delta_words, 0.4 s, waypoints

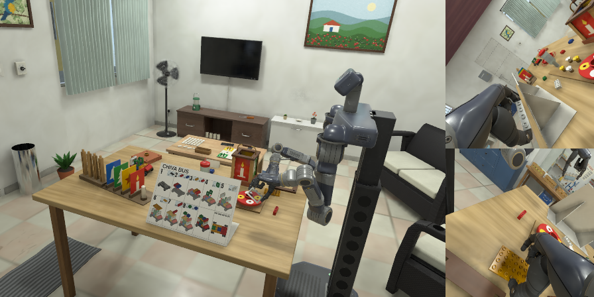R 357 869 1611, 0 100 0, -27 0 -96, 42, tips 14 8 118, 15 86 119, 6 44 74, -10 40 66, -21 39 60. L 190 663 1171, -48 88 3, 71 41 -58, 40, tips 14 -8 124, 15 -81 125, 6 -45 63, -10 -43 56, -22 -42 51. Base. Camera 906, 2 37 93, 100 -6 0

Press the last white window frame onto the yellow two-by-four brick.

R right 1 down 28 away 1 ccw 1 open 1t500500500m500500500l500500500 L right 0 close 15t502478498i502521497m500500500r500500500l500500500 B500500500
